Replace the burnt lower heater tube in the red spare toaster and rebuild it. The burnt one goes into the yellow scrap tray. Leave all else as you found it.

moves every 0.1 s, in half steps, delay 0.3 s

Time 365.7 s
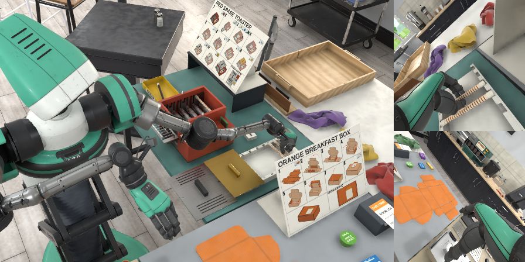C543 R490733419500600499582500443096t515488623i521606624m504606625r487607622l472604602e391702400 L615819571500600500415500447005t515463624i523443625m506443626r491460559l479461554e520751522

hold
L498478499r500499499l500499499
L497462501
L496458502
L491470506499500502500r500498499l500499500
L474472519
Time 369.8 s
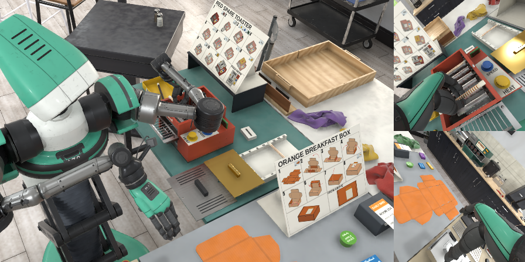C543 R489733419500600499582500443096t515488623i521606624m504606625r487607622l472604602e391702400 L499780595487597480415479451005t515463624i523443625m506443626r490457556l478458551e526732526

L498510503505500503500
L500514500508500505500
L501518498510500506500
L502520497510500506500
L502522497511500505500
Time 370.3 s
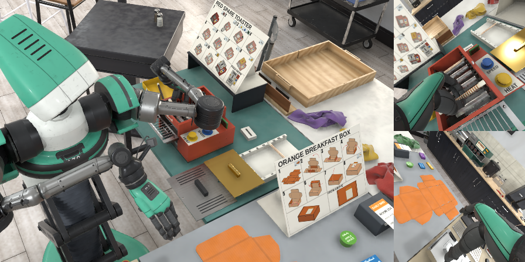C543 R489733419500600499582500443096t515488623i521606624m504606625r487607622l472604602e391702400 L499784596487597480415479452005t516463624i523443625m506443625r490457556l478458551e526732527

L501522498510500504500
L501520498505500503500
L500516500
L500514500
L500512500
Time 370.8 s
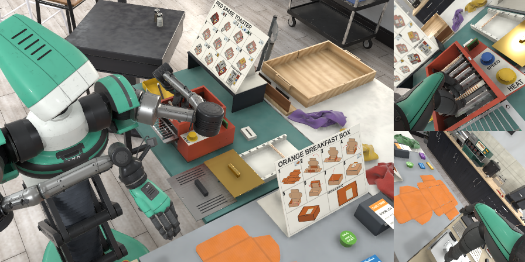C543 R489733419500600499582500443096t515488623i521606624m504606625r487607622l472604602e391702400 L499790596483598489416479450005t516463624i523443625m506444625r490457556l478458551e525733520

L500510500
L498506499
L498504499
hold
L500500500
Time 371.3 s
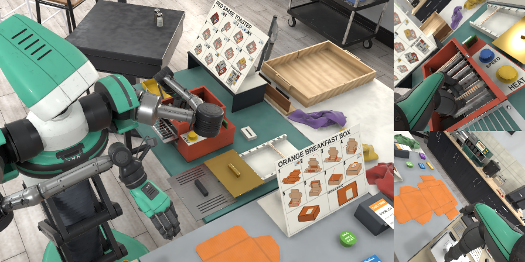C543 R489733420500600499582500443096t515488623i521606624m504606625r487607622l472604602e391702400 L499793596482598490416479450005t516463624i523443625m506444625r490457556l478458551e525733520

hold
Lt500491497i499504498m500505498
Lt500497499i500501499m500502499
Lt500501500i500499500m500499500
Lt500501500i500499500m500499500
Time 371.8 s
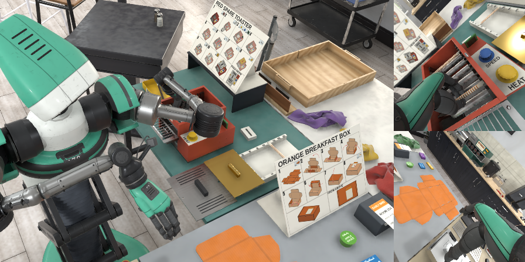C543 R489733419500600499582500443096t515488623i521606624m504606625r487607622l472604602e391702400 L499794596482598490416479450005t516463624i523443625m506443626r490457556l478458551e525733520

Lt500502500i500498500m500498500
Lt500502500i500498500m500498500
Lt500505500i500495501m500494500r500501501l500501501
Li500496501r500503503l500500503
Li500497500r500502506l500501504
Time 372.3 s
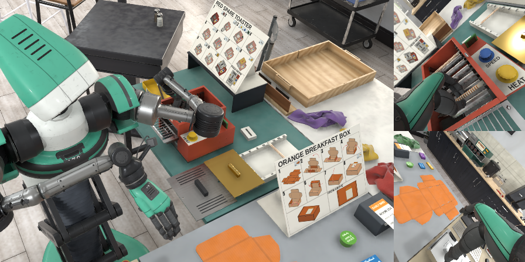C543 R489733419500600499582500443096t515488623i521606624m504606625r487607622l472604602e391702400 L499794596482598490416479450009t515465625i523441625m507441626r490457556l478458551e525733520

Lr500501504l501503504
Lr500500503l501502504
Lr500500502
Lr500500502
Lr500500502l500500502
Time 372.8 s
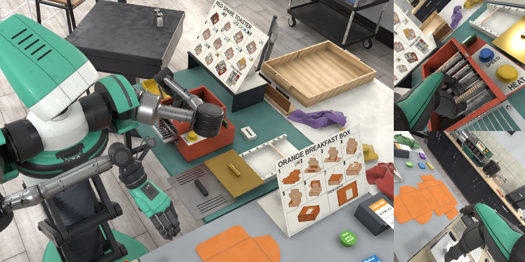C543 R489733419500600499582500443096t515488623i521606624m504606625r487607622l472604602e391702400 L499794596482598490416479450019t515470624i523436625m507436626r490460561l478460555e525733520

Lr500500502
Lr500500502
Lr500500502
hold
L500486500
L500464500
L498446499
L500434500
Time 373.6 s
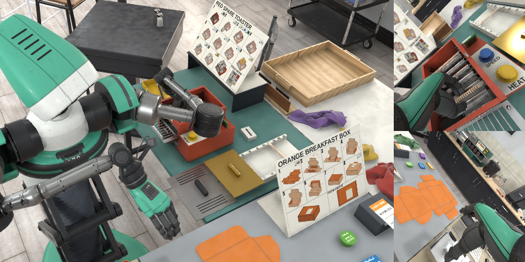C543 R489733419500600499582500443096t515488623i521606624m504606625r487607622l472604602e391702400 L499794596482598490416479450020t515470625i524436625m507435626r490460566l478461559e525733520

L503442499t500501500i500499500
L508460498
L524474492499500497500
L549474486
L577476480502500497500
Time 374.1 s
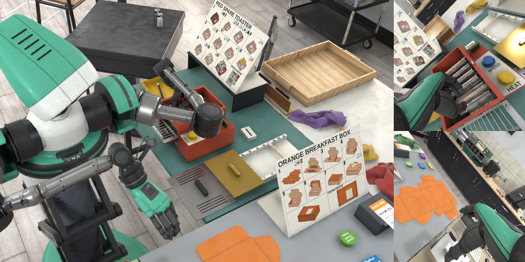C543 R489733419500600499582500443096t515488623i521606624m504606625r487607622l472604602e391702400 L499781596482598490416479449020t515470625i524436625m507435626r490460566l478461559e525733519

L597480474503500495500
L607488471
L611496471502498494500
L611508471502498494500
L611518471504500493500
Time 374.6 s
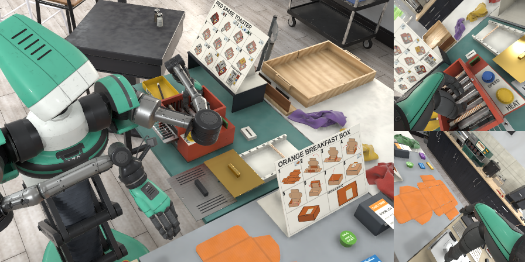C543 R489733419500600499582500443096t515488623i521606624m504606625r487607622l472604602e391702400 L513775592484598491416482449021t515471625i524435625m507435626r490460566l478461559e523733508

L608526472504500493500
L607532471504500493500
L605538472503498495500
L605542472503500495500
L603544473504500493500
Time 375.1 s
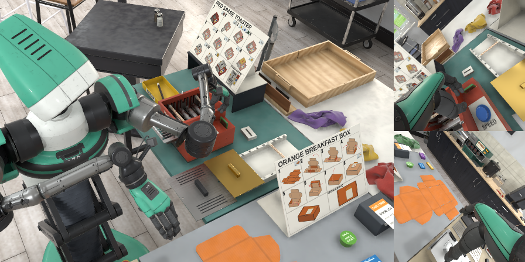C543 R489733419500600499582500443096t515488623i521606624m504606625r487607622l472604602e391702400 L541778585488599493415486448021t515471625i524435625m507435626r490460566l478461559e518734496

L600548474504500493500
L599550475504498493500
L599552475
L599554475503500495500
L599554475504500493500
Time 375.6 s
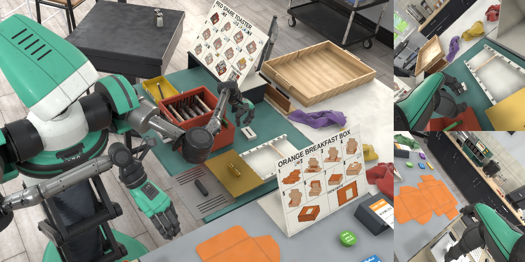C543 R489733419500600499582500443096t515488623i521606624m504606625r487607622l472604602e391702400 L568788578492600496415491448021t515471625i524435625m507435626r490460566l478461559e516738493

L598554477
L596552476503498492500
L586548481
L572540484503500495500
L548526492
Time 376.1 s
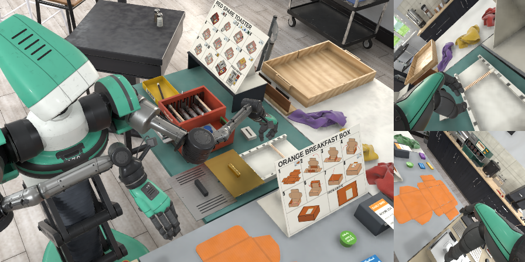C543 R489733419500600499582500443096t515488623i521606624m504606625r487607622l472604602e391702400 L593802571496600498415496447021t515471625i524435625m507435626r490460566l478461559e517743499

L523510498502500497500
hold
L499498502
hold
hold
